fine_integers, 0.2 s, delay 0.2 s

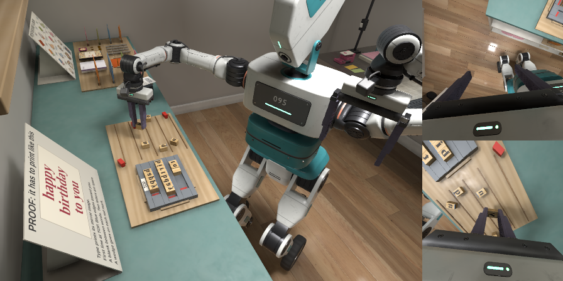R 378 -473 86, 0 0 -100, 38 -92 0, 29. L 280 265 335, 0 0 -100, 0 -100 0, 128. Base. Camera 928 330 779, -61 -48 -63, -64 76 5
37800,-47263,8589,30775,6146,34,2876,28019,26461,33512,31411,1,32,12800,0,0,0

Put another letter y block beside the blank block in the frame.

39964,-37017,8983,29779,10028,-55,79,28038,26472,33503,31406,0,29,12800,-21,3,-2
